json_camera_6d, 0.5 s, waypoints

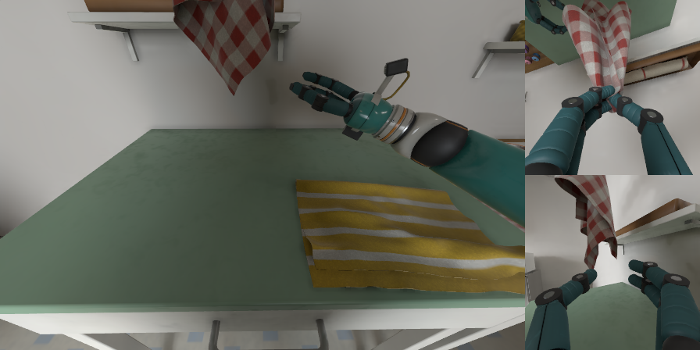R 76 -162 320, -86 -48 17, 44 -52 73, 44, tips 0 -31 145, 12 31 147, -12 31 146. L -59 -437 116, 7 24 97, -94 -32 15, 0, tips 0 4 146, 12 -5 147, -12 -5 147. Base. Head 0 36. Camera 1061, 0 -81 -58
{"right": {"position": [0.076, -0.162, 0.320], "rotation": [0.262, -0.704, -0.661, 0.439, -0.522, 0.731], "gripper": 0.044, "thumb": [0.000, -0.031, 0.145], "index": [0.012, 0.031, 0.147], "middle": [-0.012, 0.031, 0.146]}, "left": {"position": [-0.059, -0.437, 0.116], "rotation": [-0.344, 0.918, -0.199, -0.936, -0.318, 0.149], "gripper": 0.000, "thumb": [0.000, 0.004, 0.146], "index": [0.012, -0.005, 0.147], "middle": [-0.012, -0.005, 0.147]}, "base": [0.000, 0.000, 0.000], "head": [-0.001, 0.621]}

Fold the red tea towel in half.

{"right": {"position": [0.028, -0.194, 0.355], "rotation": [0.351, -0.694, -0.628, 0.289, -0.558, 0.778], "gripper": 0.032, "thumb": [0.000, -0.026, 0.145], "index": [0.012, 0.025, 0.146], "middle": [-0.012, 0.026, 0.146]}, "left": {"position": [-0.059, -0.436, 0.116], "rotation": [-0.343, 0.918, -0.199, -0.936, -0.318, 0.150], "gripper": 0.000, "thumb": [0.000, -0.020, 0.132], "index": [0.012, 0.015, 0.137], "middle": [-0.012, 0.015, 0.137]}, "base": [0.000, 0.000, 0.000], "head": [-0.001, 0.621]}
